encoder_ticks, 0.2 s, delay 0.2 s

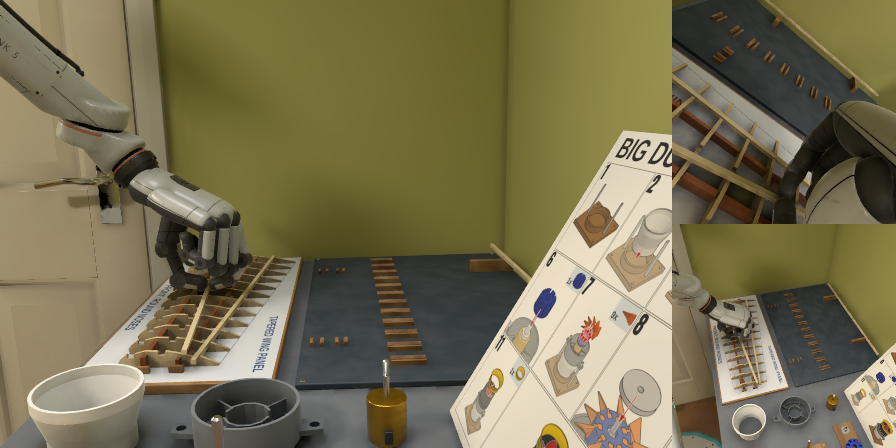R joints -43 2 131 -68 46 85, 475 244 21, 1 -4 -100, 98 -21 2, 0, tips 23 55 154, 26 77 157, 10 62 95, -14 60 84, -30 58 76. Torso joints 442. Base. Camera 535 -631 288, 15 97 -19, 99 -16 -3
1556,2067,3533,1279,2570,3010,0,23,55,154,26,77,157,10,62,95,-14,60,84,-30,58,76,442,0,0,2048

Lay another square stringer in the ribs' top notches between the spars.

1552,2064,3534,1273,2577,3014,0,25,58,154,27,74,156,9,61,95,-14,60,84,-30,58,76,442,0,0,2048
